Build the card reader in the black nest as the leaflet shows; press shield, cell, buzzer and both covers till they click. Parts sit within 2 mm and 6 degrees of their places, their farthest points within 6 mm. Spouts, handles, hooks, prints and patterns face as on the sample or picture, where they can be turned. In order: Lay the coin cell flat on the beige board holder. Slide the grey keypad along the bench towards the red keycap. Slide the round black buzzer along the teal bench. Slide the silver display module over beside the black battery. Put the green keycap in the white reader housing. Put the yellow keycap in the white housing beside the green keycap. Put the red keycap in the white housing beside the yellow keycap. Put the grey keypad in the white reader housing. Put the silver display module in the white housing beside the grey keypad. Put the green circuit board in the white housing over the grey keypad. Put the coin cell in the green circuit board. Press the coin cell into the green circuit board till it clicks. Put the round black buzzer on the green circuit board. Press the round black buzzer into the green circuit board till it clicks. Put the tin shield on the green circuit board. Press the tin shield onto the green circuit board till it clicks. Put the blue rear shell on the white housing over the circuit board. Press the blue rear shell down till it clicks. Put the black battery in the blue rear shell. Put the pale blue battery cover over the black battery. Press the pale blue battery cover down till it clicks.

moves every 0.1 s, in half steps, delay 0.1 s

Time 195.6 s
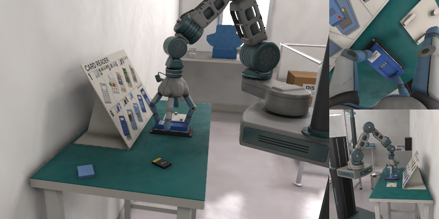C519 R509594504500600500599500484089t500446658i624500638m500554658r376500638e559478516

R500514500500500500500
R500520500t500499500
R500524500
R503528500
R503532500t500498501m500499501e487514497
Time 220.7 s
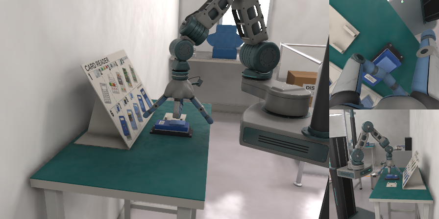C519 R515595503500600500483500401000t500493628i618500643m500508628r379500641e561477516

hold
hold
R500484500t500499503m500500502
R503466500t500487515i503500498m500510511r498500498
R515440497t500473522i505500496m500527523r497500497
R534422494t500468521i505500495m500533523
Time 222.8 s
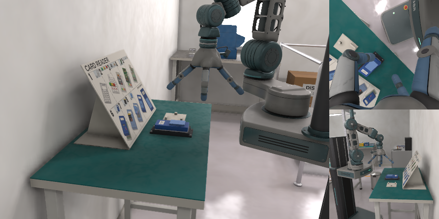C519 R537568499500600500483500401070t500456655i624500638m500545655r376500638e595470527

done
